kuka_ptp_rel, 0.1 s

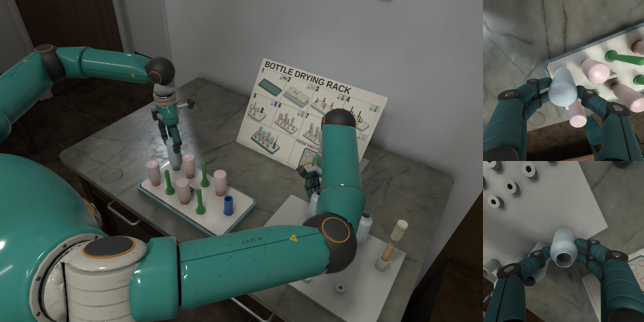R joints 90 62 -51 71 82 -97 -32, 612 -321 850, -1 1 -100, 51 86 0, 32, tips 0 -26 145, 12 24 147, -12 23 146. L joints 108 57 -72 100 -87 90 -46, 516 118 880, 1 0 -100, -40 -91 0, 32, tips 0 25 145, 12 -24 147, -12 -23 147. Torso joints 391. Base. Camera -6 -512 1508, 61 44 -66, 60 -80 1

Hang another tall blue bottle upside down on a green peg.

R: PTP_REL {A1 0.16, A2 1.14, A3 1.56, A4 1.63, A5 1.58, A6 -0.56, A7 0.75}
R: GRIP(17.4)
L: PTP_REL {A1 0.09, A2 0.02, A3 0.05, A4 -0.01, A5 0.09, A6 0.09, A7 -0.01}
L: GRIP(17.9)
L: SET_thumb({thumb_x 0.0, thumb_y 8.0, thumb_z 1.0})
L: SET_index({index_x 0.0, index_y -6.0, index_z 2.0})
L: SET_middle({middle_x 0.0, middle_y -5.0, middle_z 2.0})
